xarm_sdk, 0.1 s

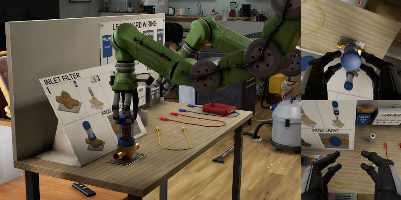R 595 -111 201, 56 2 -83, 5 -100 1, 51, tips 18 -34 146, 18 34 147, -18 34 147, -18 -33 147. L 600 155 139, 0 0 -100, -27 96 0, 47, tips 18 32 146, 18 -31 146, -18 -31 146, -18 32 146. Base. Camera -163 1387 511, 47 -86 -21, -88 -48 0
right.set_servo_cartesian([595.4, -110.5, 200.9, 179.6, -34.4, 3.3])
right.set_gripper_position(346)
right.move_thumb(18.4, -33.9, 146.5)
right.move_index(18.4, 33.5, 146.9)
right.move_middle(-18.4, 33.7, 146.9)
right.move_ring(-18.4, -33.5, 146.9)
left.set_servo_cartesian([599.8, 155.3, 139.1, -179.9, -0.2, -164.2])
left.set_gripper_position(317)
left.move_thumb(18.1, 31.7, 146.3)
left.move_index(18.4, -31.4, 146.2)
left.move_middle(-18.4, -31.2, 146.1)
left.move_ring(-18.4, 31.9, 146.0)
base.move(0.0, 0.0, 0.0)

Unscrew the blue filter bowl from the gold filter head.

right.set_servo_cartesian([595.6, -110.5, 200.8, 179.6, -34.4, 3.3])
right.set_gripper_position(345)
right.move_thumb(18.4, -33.3, 146.8)
right.move_index(18.4, 33.8, 146.9)
right.move_middle(-18.4, 34.0, 147.0)
right.move_ring(-18.4, -33.8, 146.9)
left.set_servo_cartesian([599.5, 155.4, 139.4, -179.8, -0.2, -192.5])
left.set_gripper_position(316)
left.move_thumb(18.0, 31.8, 146.3)
left.move_index(18.4, -30.8, 146.1)
left.move_middle(-18.4, -31.4, 146.0)
left.move_ring(-18.4, 31.7, 146.0)
base.move(-0.2, 0.0, 0.0)
